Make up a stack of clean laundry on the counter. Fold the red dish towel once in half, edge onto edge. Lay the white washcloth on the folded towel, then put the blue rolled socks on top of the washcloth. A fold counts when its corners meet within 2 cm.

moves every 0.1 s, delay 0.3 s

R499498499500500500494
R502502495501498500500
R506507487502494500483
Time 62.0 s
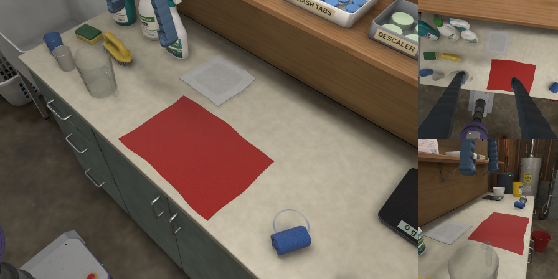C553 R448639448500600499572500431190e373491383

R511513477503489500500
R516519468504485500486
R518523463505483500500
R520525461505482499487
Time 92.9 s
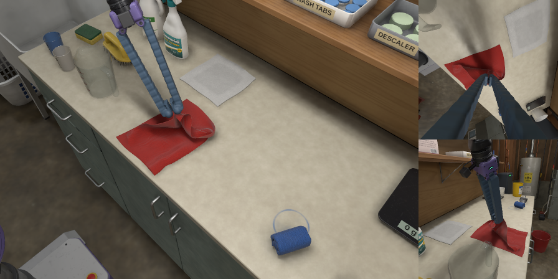C553 R464697427536585461592476532001e385522421

R500517520482483501500
R501517520482483501500
R502516519484484500500
R502513515487487500500
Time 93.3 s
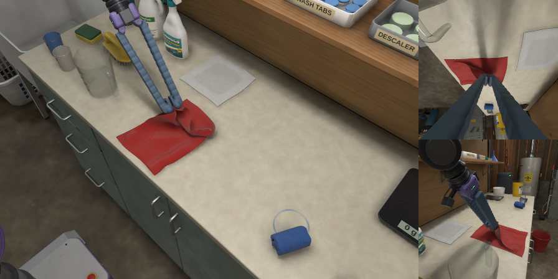C553 R463704436545573449581491558001e381541439

R501508510491490500500
R500503505
R500500501500498500500
hold
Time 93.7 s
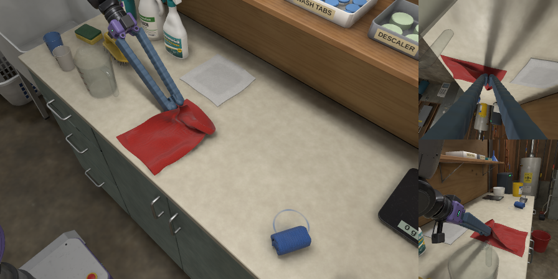C553 R464711444555561443567507573001e377557450

hold
hold
hold
R492492497500499504500
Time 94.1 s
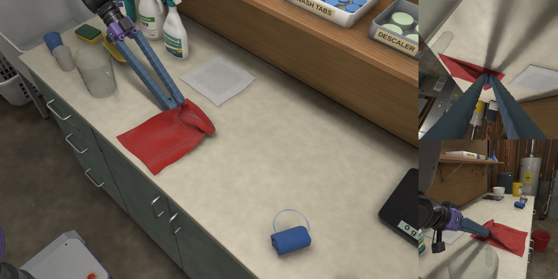C553 R464712444557560444565508576001e377557451

R485485495499498507500
R480480494500498509500
R480480495500498510500
R480480495499498511500
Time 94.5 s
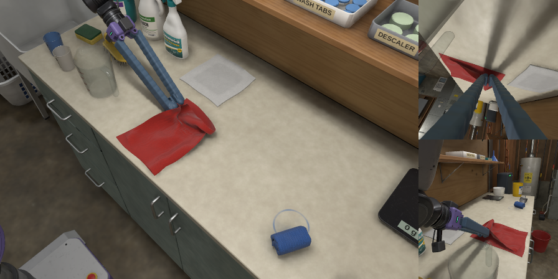C553 R462710444556562445564511576001e376552449

R480480495499499511500
R483483495499500509500
R488488496500500506500
R493493498500500503500
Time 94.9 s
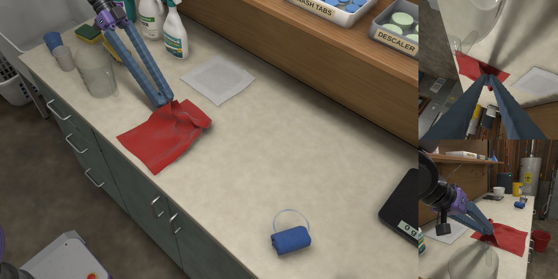C553 R453701442548570447558521579001e373538442

hold
hold
R500499499499500500500
hold
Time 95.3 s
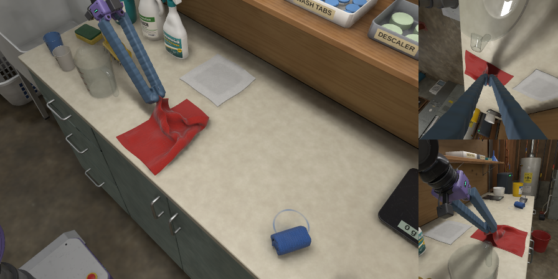C553 R449698441544573447556524579001e373534439

R499498499500500500500
R500499499
R505505500500501497500
R511512501499503494500
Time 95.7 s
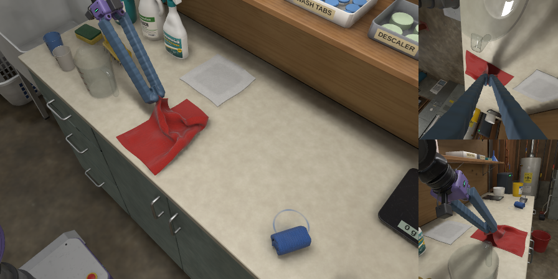C553 R449698441544572447556524579001e373535439

R515517501498504492500
R517518501499504490500
R516518500499504490500
R515516500499503490500
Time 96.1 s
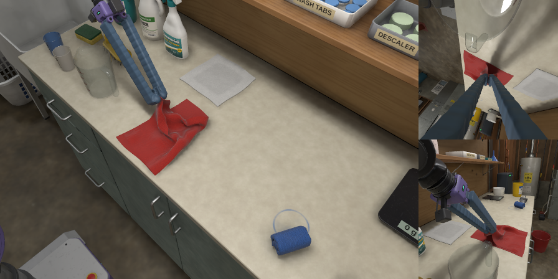C553 R453702441545570444560522577001e375543444

R513514500499502492500
R509509500500501494500
R504504499
hold
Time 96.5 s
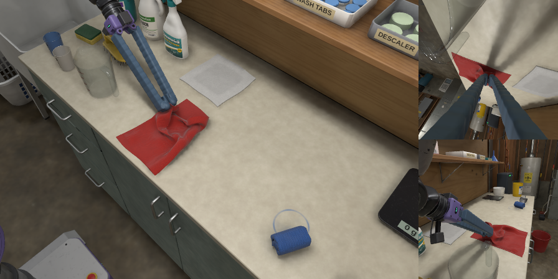C553 R461711441551561439568515572001e378557450

hold
R499499500500501500500
hold
hold
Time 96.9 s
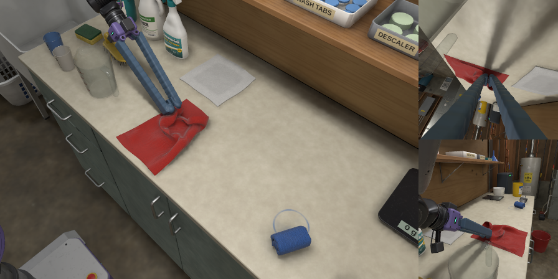C553 R462712441552560440568513572001e378559451

hold
hold
R496498506
R492498513500500499500
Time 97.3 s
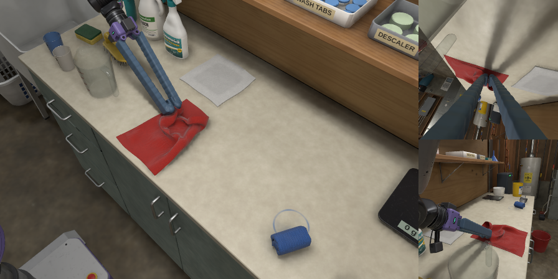C553 R462713442552560439569513571001e378560451

R489498516
R490499516499501499500
R492499514500501499500
R493499511
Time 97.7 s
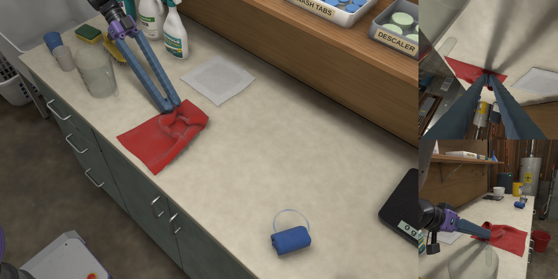C553 R459712446552559439569513571001e375562454

R495498505
hold
hold
hold
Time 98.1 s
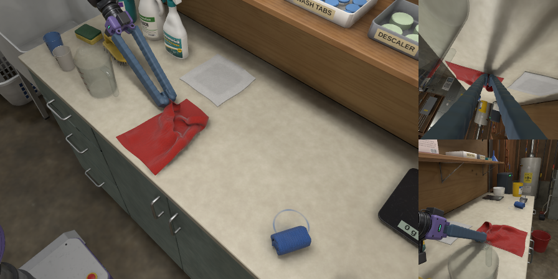C553 R456713451553559438570512571001e373565456

R500498499500501500528
hold
hold
hold
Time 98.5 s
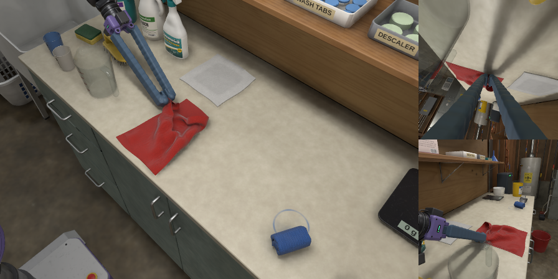C553 R456712451552559438570512571001e373564456

R498498500500499500512
R494494504
R490489508501500500517
R489484508506502504500
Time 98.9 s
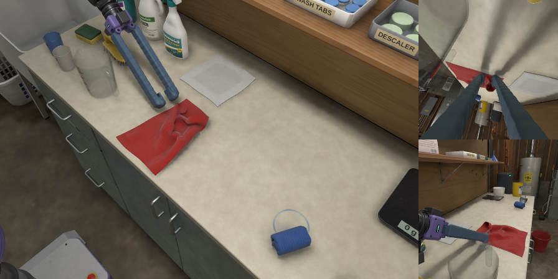C553 R456713451552559438570512571042e373564456

R491481504512504508518
R494480497516505511500
R497482493518505512500
R499485491520505514525
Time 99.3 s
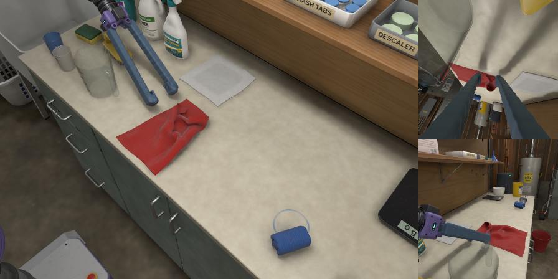C553 R452707454548566442571510570074e372554452

R500489485522506516500
R500494480523506516539
R501501478522506515500
R502505477520506514534
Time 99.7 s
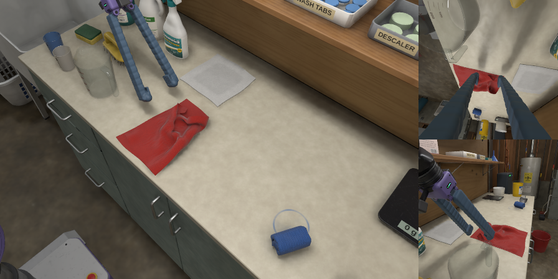C553 R451702451532585459573505568100e380528430

R502506477518505514500
R502505479517504512500
R501503485512503508500
R500500493505502504500
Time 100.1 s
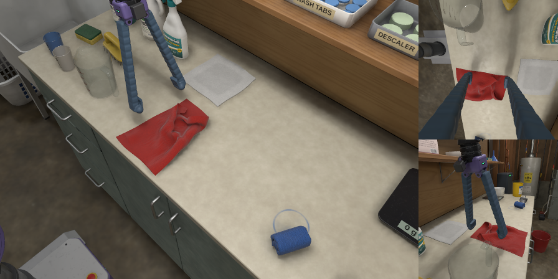C553 R452703442510598486578501562150e393515405

R499499500
hold
hold
hold
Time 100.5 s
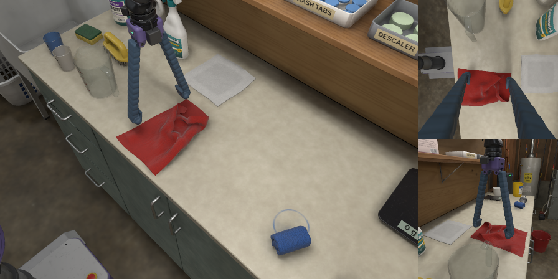C553 R453705437500600500581500559150e399514396

hold
hold
R498498499
hold
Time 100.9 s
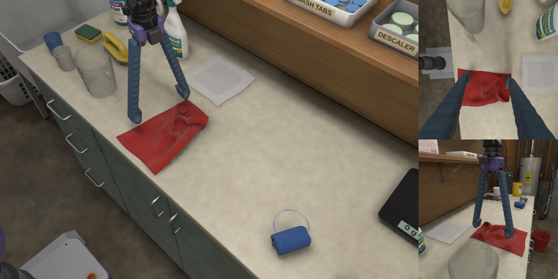C553 R453705437500600500581500559150e399514396

hold
R500500498500501500508
R503504492500506500500
R505509485500510501511
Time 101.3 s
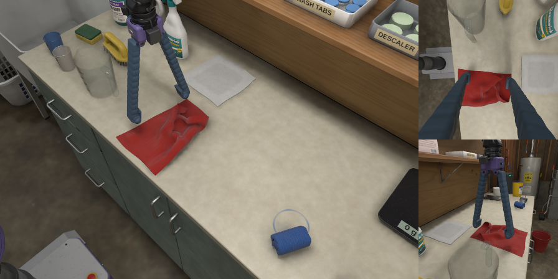C553 R452705437500600500581500559150e399514396

R505514483500512501500
R504517485500511501500
R502518491500506500500
R501518496500502499500
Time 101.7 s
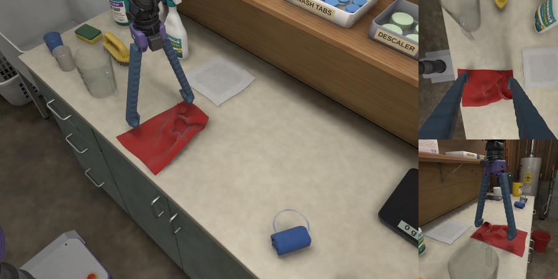C553 R454710431498600500589502546165e403516395

R500516498
R500513499
R499507499
hold
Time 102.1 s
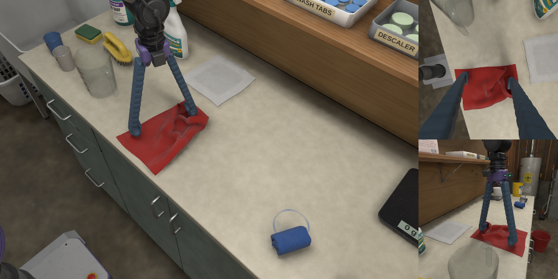C553 R455717430499600500590501543165e407521396

hold
hold
hold
R499500499500501500508
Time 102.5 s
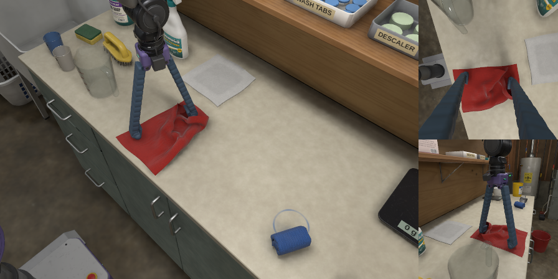C553 R455719430499600500590501543165e408522397

R498500499
R496501498500500500512
R495500497
R495500497500500500508
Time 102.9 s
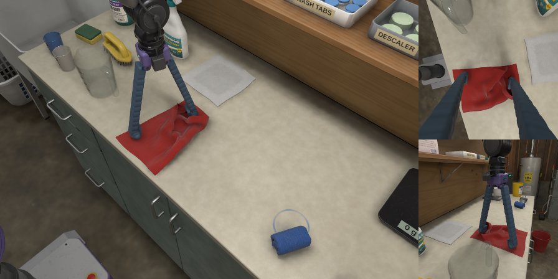C553 R455719430499600500591501542178e408522397

R495500498
R495499499
hold
hold
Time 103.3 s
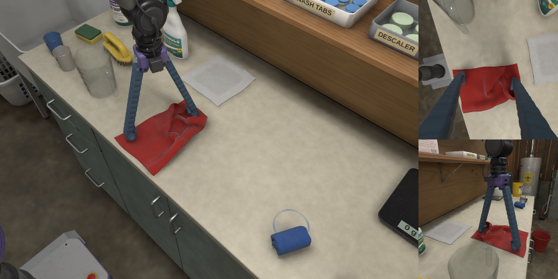C553 R453720429499600500591501542188e407522397

hold
R499490499500500500497
R499480499
R499472499
R501470500500502500471
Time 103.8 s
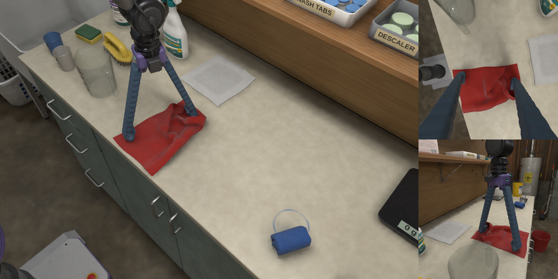C553 R452720429499600500591501542188e406521396

R506473501500511500500
R511478502500522499462
R514486502500528499500
R516491503500530498460
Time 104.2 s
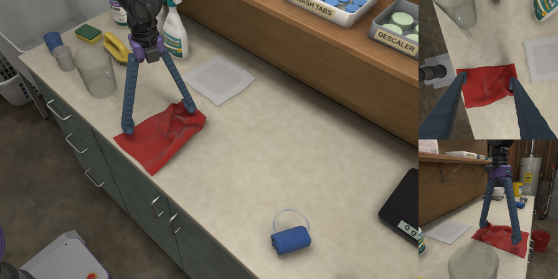C553 R453709429499600500592501539159e401514393

R516494503500530498469
R515496503500528498481
R510503502500520498500
R505512501500511499500
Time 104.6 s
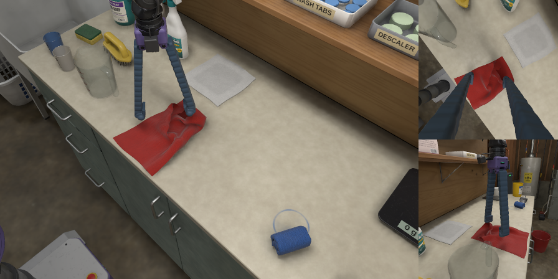C553 R460703430502600500600498493098e402514392

R502516500
R501517499
R499516499
R498516499
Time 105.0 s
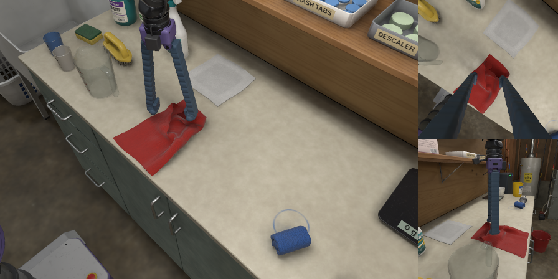C553 R463707431502600499596497473095e405518394

R499514499
R499511499
R500505499
R500501500
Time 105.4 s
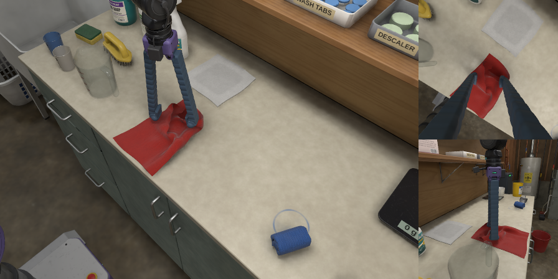C553 R463715431503600499596497473095e408522396

hold
hold
hold
hold
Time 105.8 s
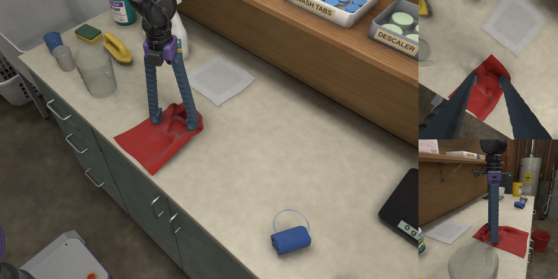C553 R463717431503600499596497473095e408523397

hold
hold
R500500499500500500510
R502501499
R504502498501500501515
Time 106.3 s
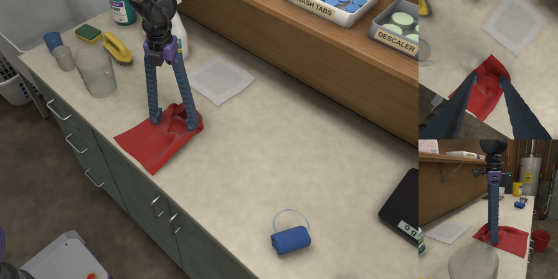C553 R463717431503600499596497473095e408523397

R505502498
R505502497500501501510
R505502498500500500500
R505502498500500500511
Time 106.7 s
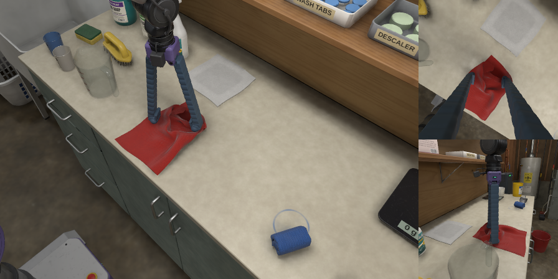C553 R465717431501600500596499473119e410524396

R506502497500500500500
R505502498
R503502498500500500500
hold
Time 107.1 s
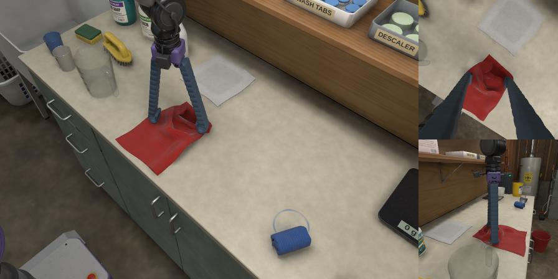C553 R467718430500600500596500473135e412526395

hold
hold
hold
R500501500500500499500
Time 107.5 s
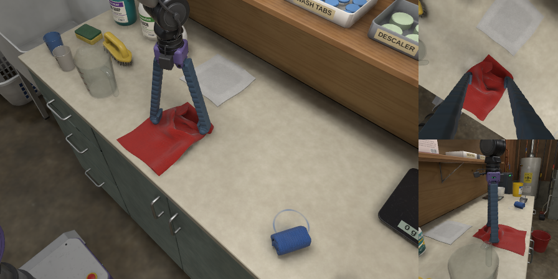C553 R468718430500600500596500473136e412526395

R502502499500500499514
R505503497500501499500
R507503495500502499528
R507502495500503499500
R507502496500503499515
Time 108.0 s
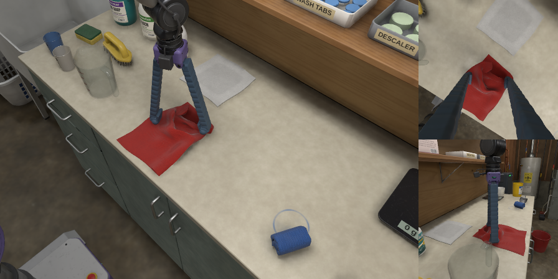C553 R469719429500600500596500472155e413526395

R508502495500502499500
R506501496499502499500
R503500497
hold
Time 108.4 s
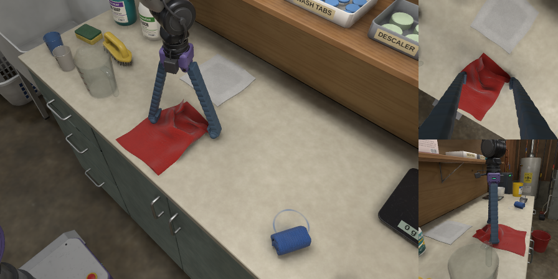C553 R473720427500600500595501468180e415528393

R500500499500500498500
hold
hold
R500489499
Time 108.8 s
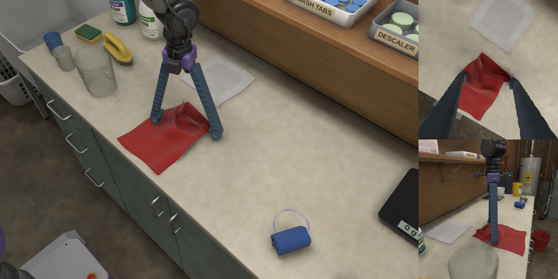C553 R473720427500600500595500468180e416528393

R500480498499499498494
R500474496499492498500
R501474493500485499480
R503482489500477500500
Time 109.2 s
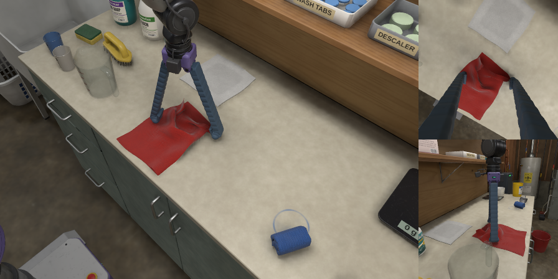C553 R473716427501600500595499468175e414526392

R504490486500471499481
R504495486500469499500
R504496486500469499483
R504496485500469499500
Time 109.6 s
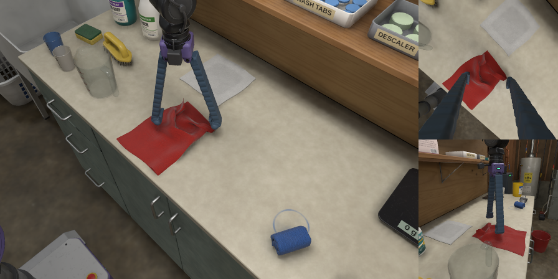C553 R474709423502600501600498501140e411520387

R504497486500469499488
R503502488500472499500
R502508489500477499500
R501513494500487499500
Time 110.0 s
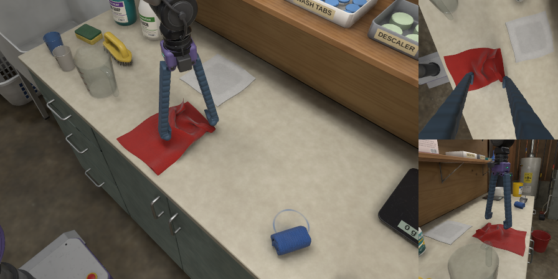C553 R477708416503600503586496551112e412518383

R500515498
R499515499
R500512499
R499506499
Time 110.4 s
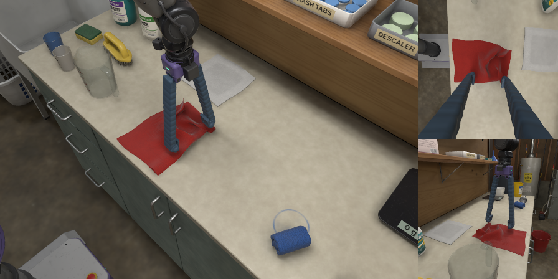C553 R477713414503600503577496564112e415521382

hold
hold
R499498500500499500500
hold
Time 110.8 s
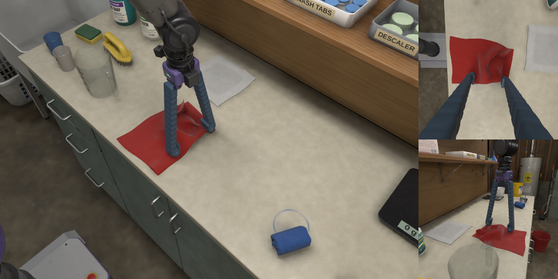C553 R477717414503600503577496564112e417523383

hold
R500499499
hold
hold
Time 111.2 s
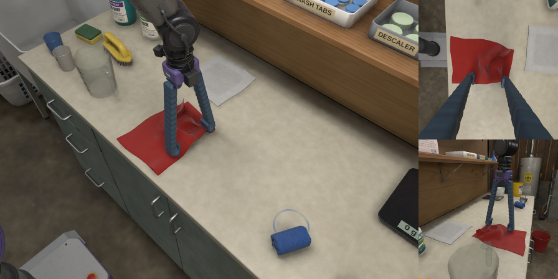C553 R477717414503600503576496565112e417523383

hold
R499499500
R499500500499500500500
R500501500
R500502500499500501500
hold
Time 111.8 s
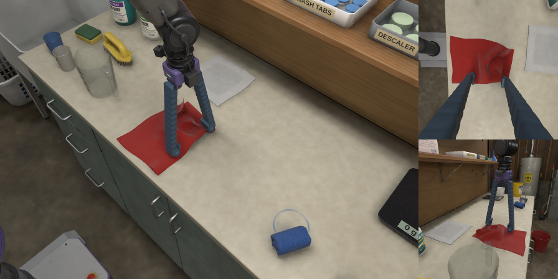C553 R477717414503600503576496565112e417524383

hold
hold
R499501499
R499502499500500500500
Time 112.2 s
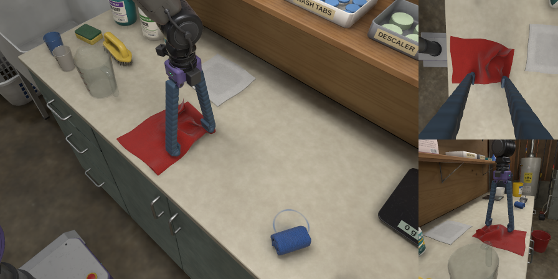C553 R477717414501600501576499565112e418525384

R499503499500500501500
R500503500500500501507
R501503500
R501503501500500500507
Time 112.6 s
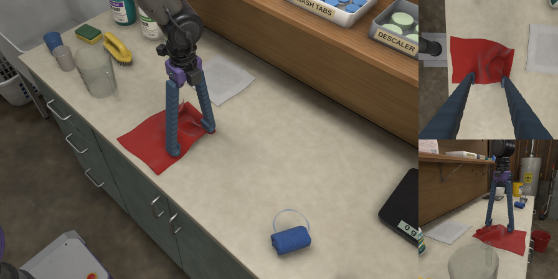C553 R477718414500600500576500565112e418526384

R502503502
R503503502500500500507
R503503502
R502503502
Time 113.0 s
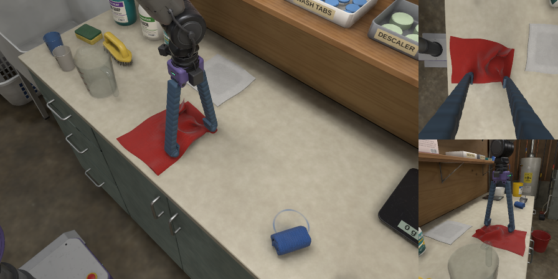C553 R478718415500600500576500565125e419527385

hold
hold
hold
R502503501500500500507
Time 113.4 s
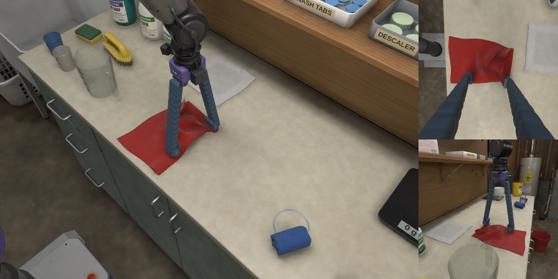C553 R479718416500600500576500565132e419527385

R503504503500500500514
R504504503
R502503502500500500507
R502503502
R502503502
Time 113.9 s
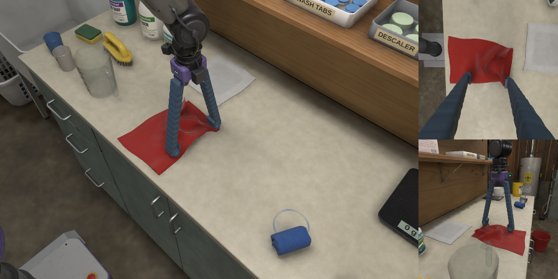C553 R480719416500600500576500565146e420528386

R502503501
hold
hold
R502503501500500500507
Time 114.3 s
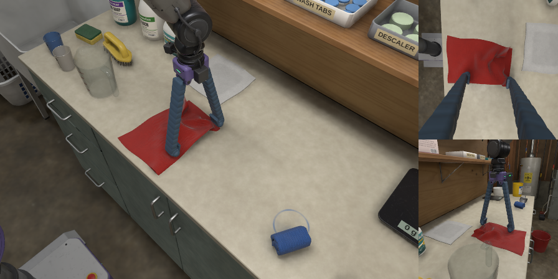C553 R481719417500600500576500565153e420529386

R503504502500500499514
R503505502
R502503501
R502503501
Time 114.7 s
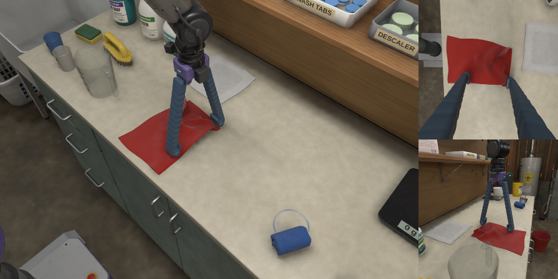C553 R482719418500600500576500565167e420530387

hold
hold
R501492501
R501481501502502499492
